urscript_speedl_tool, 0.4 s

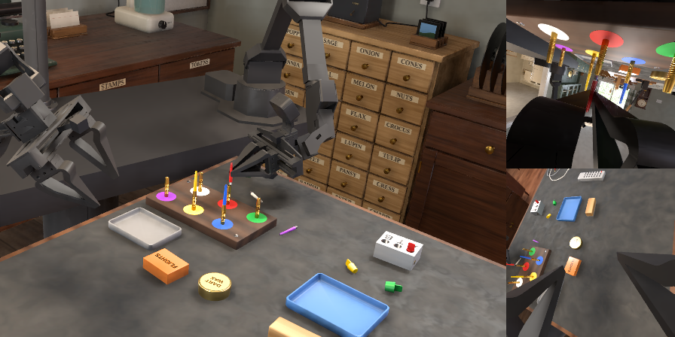R -163 395 747, 64 77 1, -17 15 -97, 66. L 17 509 1072, -82 23 -53, 54 0 -84, 4. Camera 597, 4 42 90, 100 -10 0

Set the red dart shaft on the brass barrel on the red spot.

speedl(in_tool([0.000, 0.000, 0.000, 0.00, 0.00, 0.00]), a=5) # right
rq_move(0) # right
speedl(in_tool([0.004, 0.001, 0.005, 0.01, 0.00, 0.00]), a=5) # left
rq_move(255) # left
